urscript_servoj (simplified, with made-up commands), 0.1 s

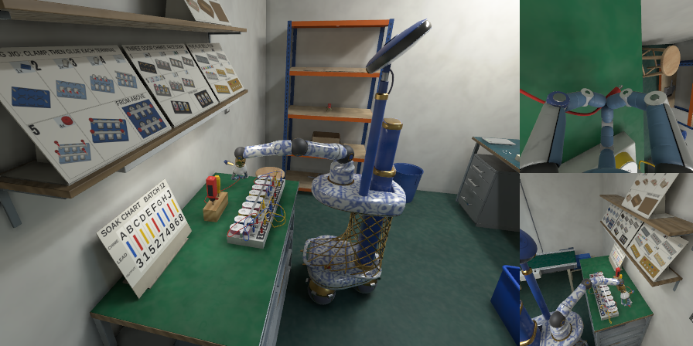R joints -45 70 -59 60 27 61 130, 688 90 49, 23 -46 -86, -59 -77 25, 3, tips 0 -9 132, 8 5 129, -8 6 133. Torso joints 474. Base. Camera 175 1577 837, 22 -87 -43, -97 -24 0
servoj([-0.7793, 1.2282, -1.0228, 1.0534, 0.4637, 1.0652, 2.2672])
rq_move(249)
set_thumb([0.000, -0.009, 0.132])
set_index([0.008, 0.005, 0.129])
set_middle([-0.008, 0.006, 0.133])
set_torso([0.474])
set_base([0.000, 0.000, 0.0000])

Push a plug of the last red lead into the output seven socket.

servoj([-0.7779, 1.2164, -1.0273, 1.0448, 0.4568, 1.0840, 2.2640])
rq_move(255)
set_thumb([0.000, -0.005, 0.130])
set_index([0.008, 0.004, 0.129])
set_middle([-0.003, 0.001, 0.128])
set_base([0.000, 0.000, 0.0002])
